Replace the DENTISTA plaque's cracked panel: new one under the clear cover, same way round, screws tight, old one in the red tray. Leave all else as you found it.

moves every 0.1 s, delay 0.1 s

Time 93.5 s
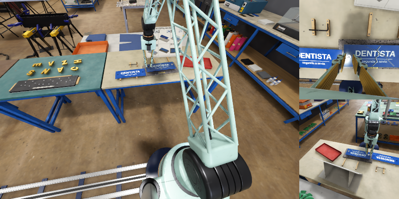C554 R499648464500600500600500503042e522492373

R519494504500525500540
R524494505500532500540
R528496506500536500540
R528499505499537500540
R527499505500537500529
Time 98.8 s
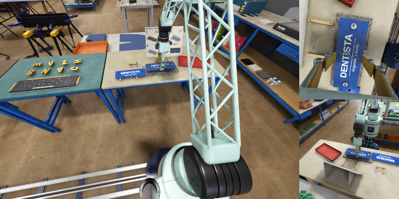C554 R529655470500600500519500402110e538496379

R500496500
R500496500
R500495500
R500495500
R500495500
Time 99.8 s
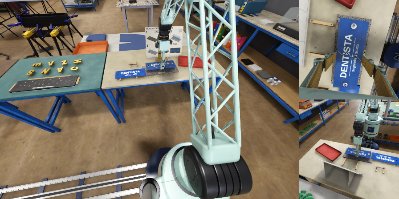C554 R529653470500600500518500402110e538495377

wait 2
R502495501
R505492501
R513492503500501500500
R522495506500502500500
R532497509500503500500
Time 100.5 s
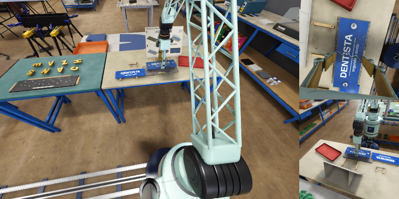C554 R532650471500600500517500401110e541494377

R538498511500504500500
R542498513501504500500
R543499513501504500500
R543499512501505499500
R543499512500505499500
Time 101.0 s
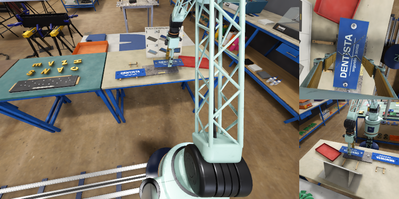C554 R553650477499600500510500401110e554498381

R543499513500504499500
R544499513501504499500
R544500513501504499500
R543499512501504499500
R543499512501504499500
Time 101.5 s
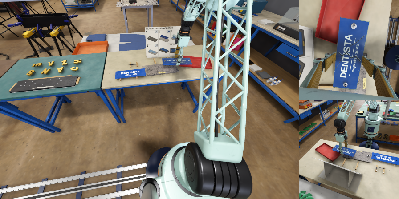C554 R576650483499600499502499400110e567504384

R544499512501505499500
R544499513501505499500
R544499513501504499500
R543499513501504499500
R543500513501504499500
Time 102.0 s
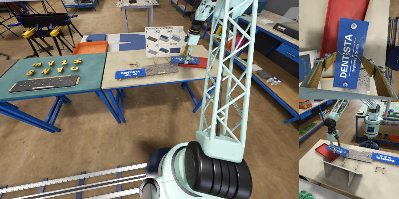C554 R599650490499600500494500400110e580513388

R543499513501504499500
R543499512501504499500
R540500511501504499500
R536502510501504499500
R527503508
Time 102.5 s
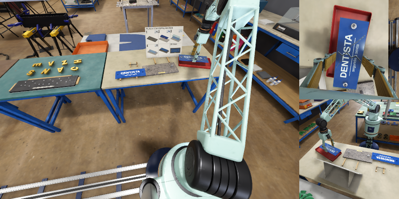C554 R621650496499600499487499401110e592524391

R519505506501502498500
R509507503
R503508501
R500505500
R499501500
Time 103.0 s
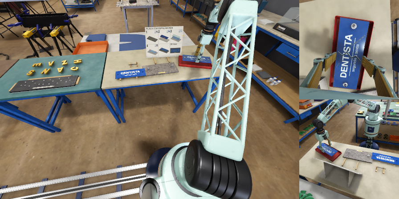C554 R628654498500600500484500401110e595528393

hold
hold
hold
R497503500500500501500
R495509500
R495515500
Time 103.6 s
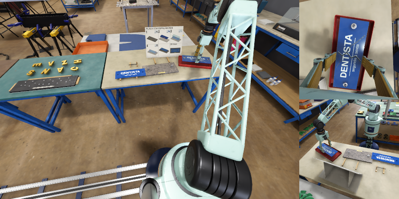C554 R627655499500600500484500401110e595529393

R497517500
R499516499
R499513499
R500508500
R500506500
